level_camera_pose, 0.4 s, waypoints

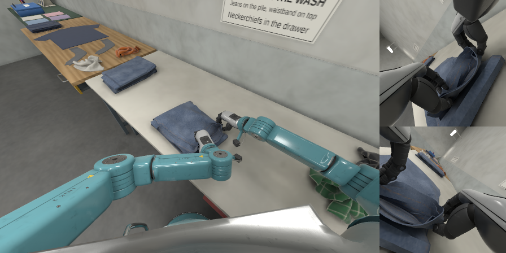R 156 516 409, -17 94 29, -47 -33 82, 17, tips 14 31 124, 21 62 125, 4 62 125. L 50 515 306, -10 95 31, 30 33 -90, 19, tips 14 -30 124, 22 -61 124, 4 -65 126. Base. Head -8 52. Camera 1389, 0 79 62, 100 0 0
R539629352483594529453467582017t500500500i500500500m500500500 L512629326490595531530533410019t500500500i500500500m500500500 B500500500 E500500

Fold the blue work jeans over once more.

R540630352485596524450472582023t501498500i500503500m500503500 L513630325491596527530528409026t501500500i500494500m500495500
